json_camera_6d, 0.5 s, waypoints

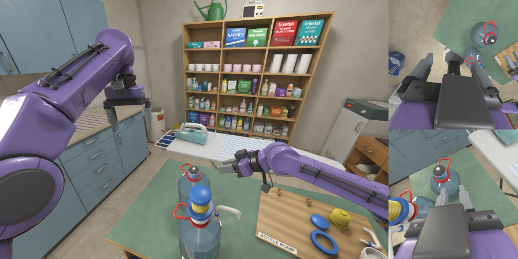R 115 146 556, -64 31 70, 61 -35 71, 30. L -196 -12 453, 0 90 44, 99 -6 11, 94. Base. Camera 639, 0 -90 -44
{"right": {"position": [0.115, 0.146, 0.556], "rotation": [-0.462, -0.886, -0.033, 0.611, -0.345, 0.712], "gripper": 0.030}, "left": {"position": [-0.196, -0.012, 0.453], "rotation": [-0.124, -0.441, 0.889, 0.992, -0.055, 0.111], "gripper": 0.094}, "base": [0.000, 0.000, 0.000]}

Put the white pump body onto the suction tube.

{"right": {"position": [0.301, 0.188, 0.512], "rotation": [-0.245, -0.858, 0.452, 0.953, -0.128, 0.274], "gripper": 0.053}, "left": {"position": [-0.196, -0.012, 0.454], "rotation": [-0.123, -0.441, 0.889, 0.992, -0.055, 0.110], "gripper": 0.094}, "base": [0.000, 0.000, 0.000]}
